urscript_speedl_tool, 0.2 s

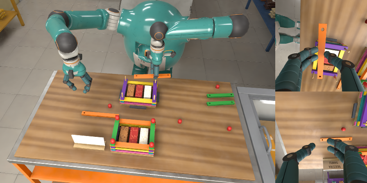R -246 686 636, 0 100 0, 100 0 -8, 31, tips 0 -24 145, 12 23 147, -12 24 146. L 86 706 746, 0 100 1, 1 1 -100, 14, tips 0 16 146, 12 -15 147, -12 -15 147. Base. Camera 839, 0 74 67, 100 0 0

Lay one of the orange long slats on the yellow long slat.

speedl(in_tool([0.000, 0.000, 0.000, 0.00, 0.00, 0.00]), a=5) # right
rq_move(192) # right
set_thumb([0.000, 0.000, 0.000]) # right
set_index([0.000, 0.000, 0.000]) # right
set_middle([0.000, 0.000, 0.000]) # right
speedl(in_tool([-0.171, -0.116, 0.020, 0.02, 0.03, 0.39]), a=5) # left
rq_move(254) # left
set_thumb([0.000, 0.000, 0.000]) # left
set_index([0.000, 0.000, 0.000]) # left
set_middle([0.000, 0.000, 0.000]) # left
set_base([0.000, 0.000, 0.00])
